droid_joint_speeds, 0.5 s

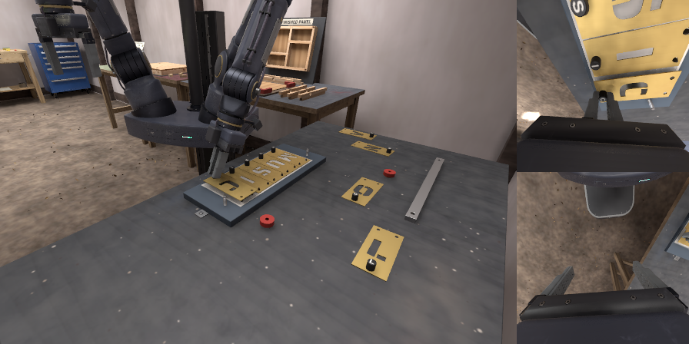R joints -34 14 -5 100 -17 77 34, 382 -98 279, 0 0 -100, 0 100 0, 110. L joints 39 23 20 129 -29 13 -37, 383 257 48, 28 -25 -93, 65 76 0, 14. Torso joints 541. Base. Camera 920 524 372, -84 -24 -48, -27 96 0

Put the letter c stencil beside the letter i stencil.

[0.00, 0.00, 0.00, 0.00, 0.00, 0.00, 0.00, 0.00, -0.07, 0.06, -0.10, 0.01, -0.05, -0.08, 0.05, 1.00, 0.000, 0.000, 0.000, 0.000]
